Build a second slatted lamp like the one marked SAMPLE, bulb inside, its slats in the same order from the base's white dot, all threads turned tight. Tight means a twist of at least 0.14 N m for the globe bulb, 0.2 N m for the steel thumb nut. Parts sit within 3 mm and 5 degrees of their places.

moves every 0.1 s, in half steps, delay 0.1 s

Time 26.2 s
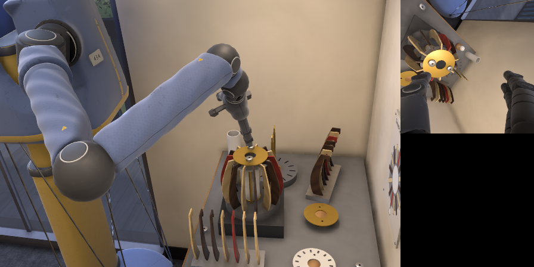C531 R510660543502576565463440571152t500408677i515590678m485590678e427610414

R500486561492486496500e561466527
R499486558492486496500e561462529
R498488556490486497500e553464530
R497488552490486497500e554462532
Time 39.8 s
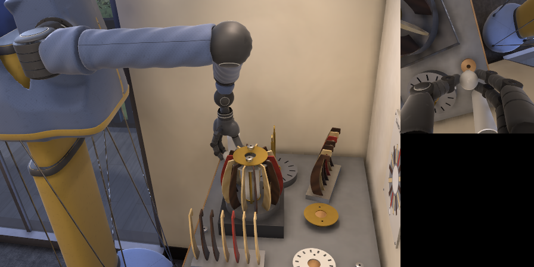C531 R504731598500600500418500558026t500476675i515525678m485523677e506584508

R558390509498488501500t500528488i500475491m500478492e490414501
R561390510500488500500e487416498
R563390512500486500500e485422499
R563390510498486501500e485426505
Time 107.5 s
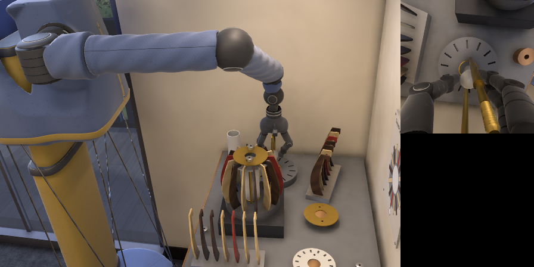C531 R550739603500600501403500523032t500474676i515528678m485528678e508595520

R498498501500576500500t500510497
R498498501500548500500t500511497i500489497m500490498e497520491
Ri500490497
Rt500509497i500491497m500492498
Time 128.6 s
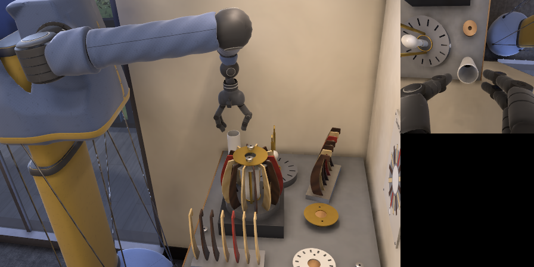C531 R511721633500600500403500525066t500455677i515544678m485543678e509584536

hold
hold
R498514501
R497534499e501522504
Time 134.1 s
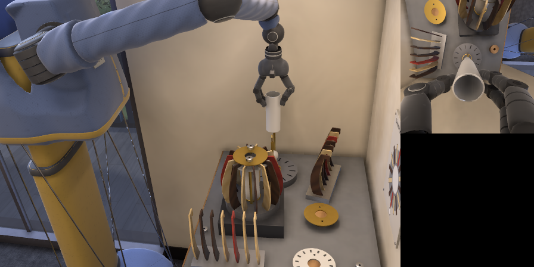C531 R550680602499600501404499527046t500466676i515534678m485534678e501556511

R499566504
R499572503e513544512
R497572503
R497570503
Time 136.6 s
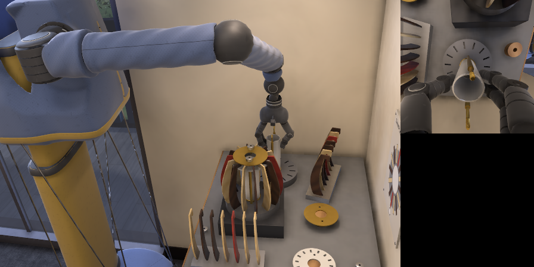C531 R550728603499600502404499527046t500466676i515534678m485534678e507587517

R499498503
R498498501
hold
hold
hold
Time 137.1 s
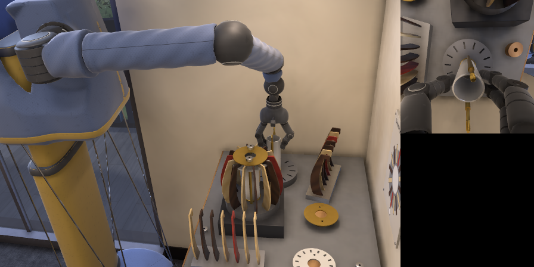C531 R550728603499600502404499527046t500465676i515534678m485534678e507588517

hold
Rt500523493i500481496m500480495
Rt500511497i500491498m500490498
Rt500499500i500501500m500500501
Rt500498500i500502500m500502500
Rt500498500i500503500m500503500
Rt500497500i500503500m500504500
Rt500491500i500508500m500508500
Rt500488500i500511500m500511500
Ri500510500
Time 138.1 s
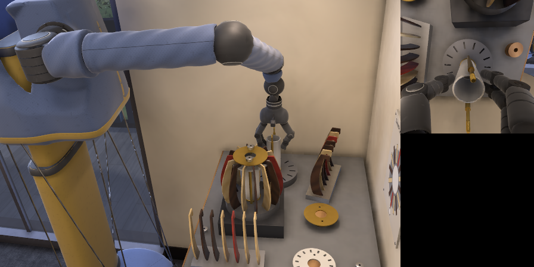C531 R550729603499600502404499527056t500460676i515539678m485539678e507588517

hold
hold
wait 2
R497496503
R497494503
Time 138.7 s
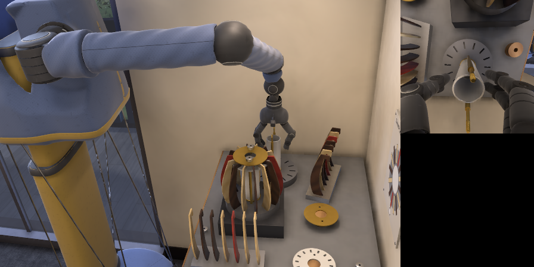C531 R550728603499600502404499527075t500451676i515548678m485548678e507588517

R499484503
R498468501
R498452501
R499440503
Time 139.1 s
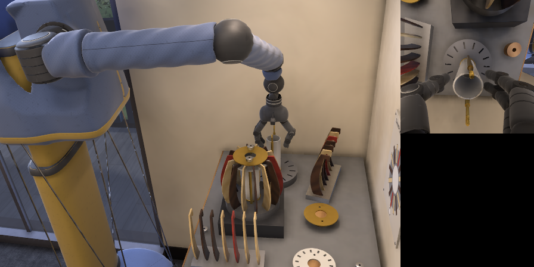C531 R550725603499600501404499527075t500451676i515548678m485548678e507586516

R499444503498500501500
R499458503
R499476503
R499490503
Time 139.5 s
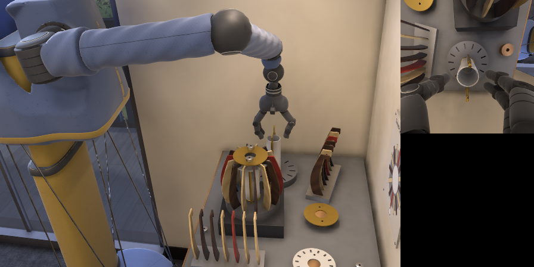C531 R550715603500600501404499527075t500451676i515548678m485548678e506579515

R499496503
hold
Rt500499501
R497482503t500491501i500509500m500509500
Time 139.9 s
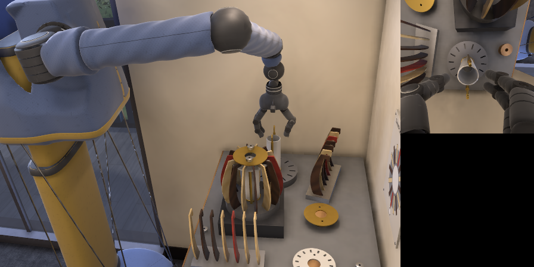C531 R550714603499600501404499527075t500451676i515548678m485548678e506578515

R496460501t500483500i500517500m500517500
R498430501t500476500i500524500m500524500e493458492
R498404501t500475500i500524500m500524500e489438493
R499390485t500484500i500517500m500517500e483430481
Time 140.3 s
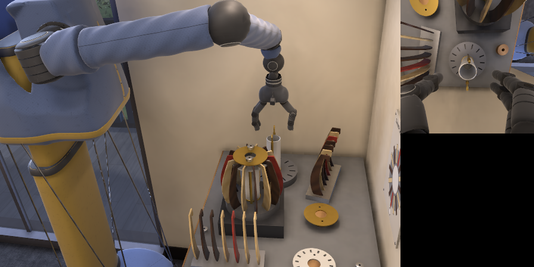C531 R550703602500600501404499527115t500430677i515568679m485568679e505573513

R501390460t500491499m500509499e476432462
R503414425e471448436
R506448396501502502500t500499500e469470418
R509476380e467486412
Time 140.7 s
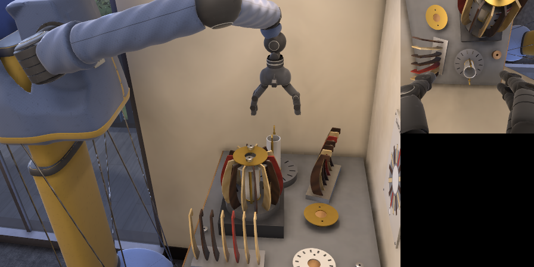C531 R551683591500600501404500527140t500418676i515581679m485580678e500558504

R509490376e465494413
R509496376e465498417
R508498378498502501500e463500420
R506498379e463502424
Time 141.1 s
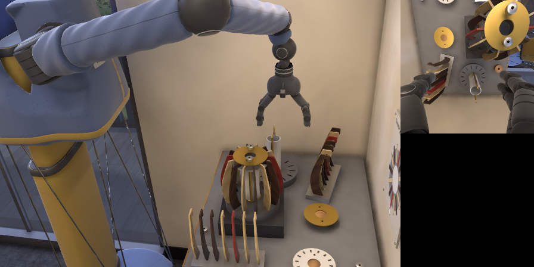C531 R553681563499600502404499527140t500418677i515581679m485581678e492555484

R508498377e460502427
R508498377e458502430
R508498377497502499500e458504434
R508496377e460504440
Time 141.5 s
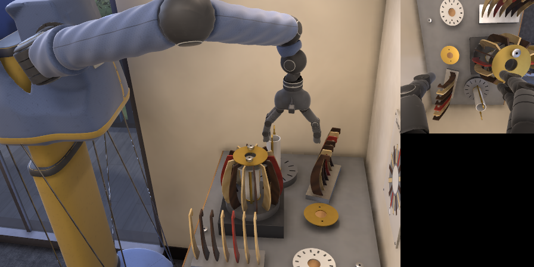C531 R555681536499600502404499528140t500418677i515581679m485581678e482555468

R508498378e462506446
R508498378e460506446
R508498378e462508452
R507500377500502500500e463508456
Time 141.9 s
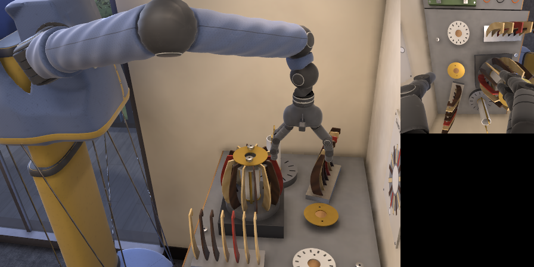C531 R557682509499600501404499529140t500418677i515581679m485581678e473555454

R508504378e469514460
R506524385497502499500e478522467
R507550398e488542472
R505574424e494574470
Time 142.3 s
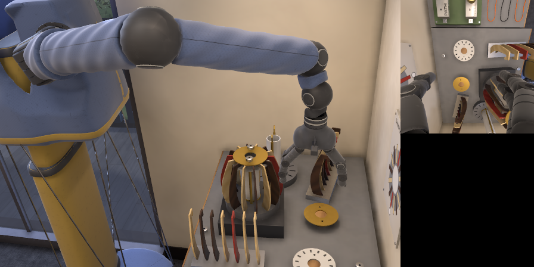C531 R559686483499600501405499530140t500418677i515581679m485581678e465557445

R504590456
R501602478
R501612496
R497620503
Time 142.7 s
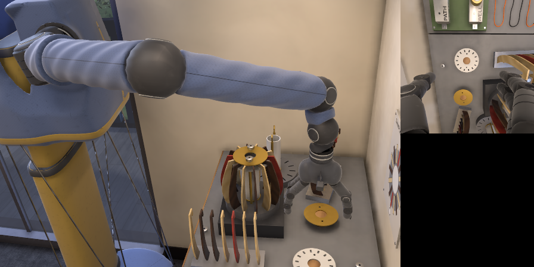C531 R560706473499600501405499530140t500418677i515581679m485581678e466571442

R496624506
R498622505e526578519
R498614505e525572523
R500598506e522568522
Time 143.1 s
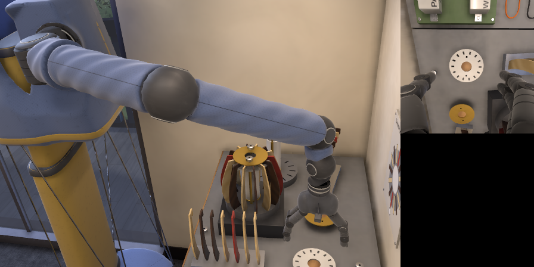C531 R560733473499600501405499530140t500418677i515581679m485581678e470587444

R498572505e516556516
R498544505e508536512
R496518506
R498500505
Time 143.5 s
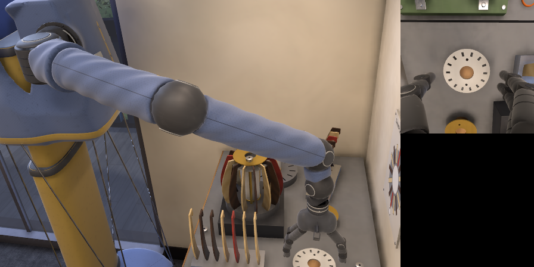C531 R560748473499600501405499530140t500418677i515581679m485581678e474597447

hold
hold
R501508502500502500500
R502522499
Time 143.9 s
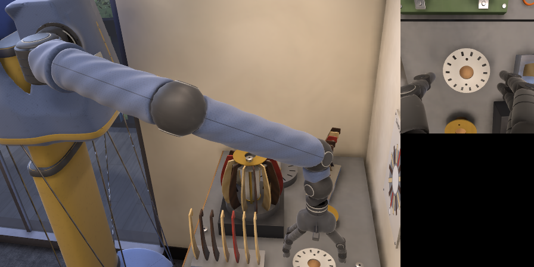C531 R560748473500600501405500530140t500418677i515581679m485581678e474597447

R500534500500502500500
R499538503
R499530503
R497520503
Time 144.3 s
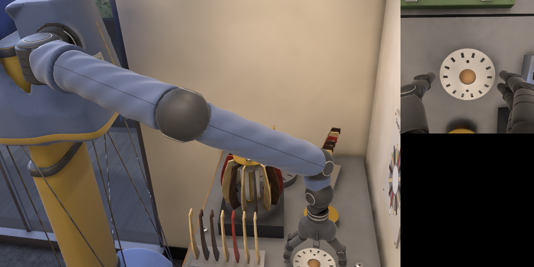C531 R560756473499600501405499531140t500418677i515581679m485581678e475602449

R496508501
hold
hold
hold
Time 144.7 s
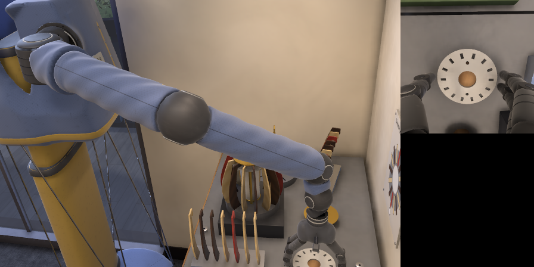C531 R560758473500600501405499531140t500418677i515581679m485581678e475604450

R499498503
hold
Rt500509499i500493499m500491500
Rt500512499i500489499m500488500
Rt500511500i500489500m500489500
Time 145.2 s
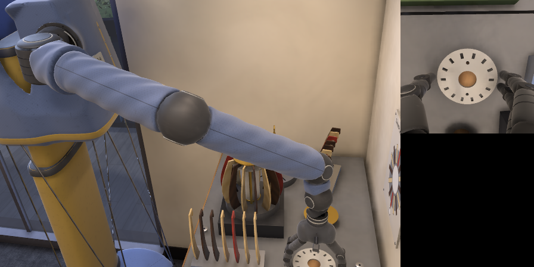C531 R560758473500600501405499531136t500420677i515579679m485579678e475605450

Rt500499501i500501501m500500501
Rt500507503i500496502m500495502
Rt500516503i500490502m500489502
Rt500519502i500486502m500485502
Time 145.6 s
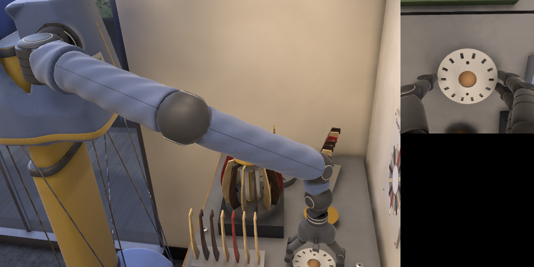C531 R560758473500600501405499531124t500426678i515573679m485572679e475604450

Rt500520501i500483501m500483501
Rt500521501m500483501
hold
R499490503
R499480503
R498472501
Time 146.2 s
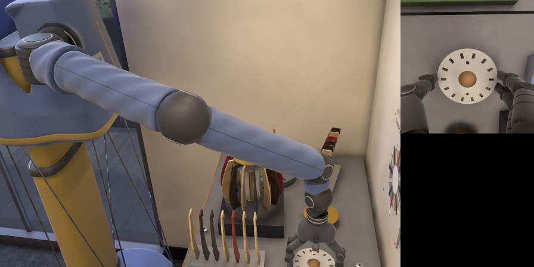C531 R560757473500600501405499531122t500427677i515572679m485571678e475604449

R496472501
R497478503
R499488503
hold
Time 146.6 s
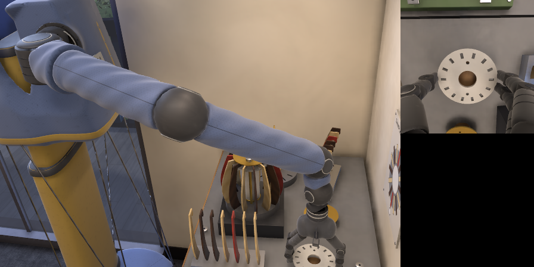C531 R560753473500600501405500531122t500427677i515572679m485571678e474601448

hold
hold
R498472501
R496442501
